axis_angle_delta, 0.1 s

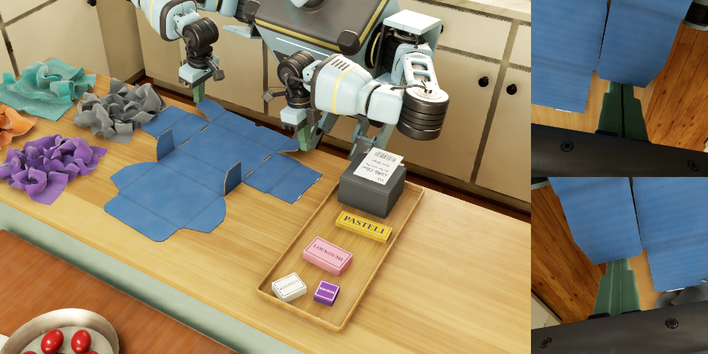R 374 -208 39, -1 -15 -99, 100 0 -1, 0. L 375 151 38, 0 15 -99, -100 -1 0, 0. Base. Camera 1413 816 987, -60 -46 -65, -60 80 -1

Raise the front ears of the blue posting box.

right position: 0.0 0.8 -0.1; rotation: 0.99 0.02 0.12 2.0
left position: 0.0 -0.8 -0.1; rotation: -0.97 -0.01 -0.23 2.2; gripper: 0.5
base: 0.0 0.0 0.0
